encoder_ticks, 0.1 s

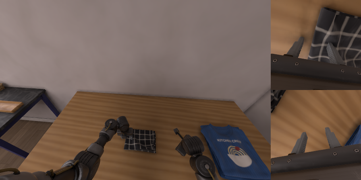R joints -4 11 -13 115 -4 -88 -32, 441 -248 931, 37 -6 -93, 71 -62 33, 50. L joints 20 -1 -12 64 -47 -80 59, 496 122 816, 0 -8 -100, 1 -100 8, 64. Torso joints 945. Base. Head 7 41. Camera 133 10 1649, 75 9 -66, 12 -99 0
2000,2168,1903,3359,2003,1043,1688,50,2281,2035,1916,2773,1510,1143,2719,64,945,0,0,2048,2127,2518

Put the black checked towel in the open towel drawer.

1999,2166,1907,3359,2003,1044,1685,50,2288,2027,1905,2758,1521,1145,2720,48,945,0,0,2048,2127,2518
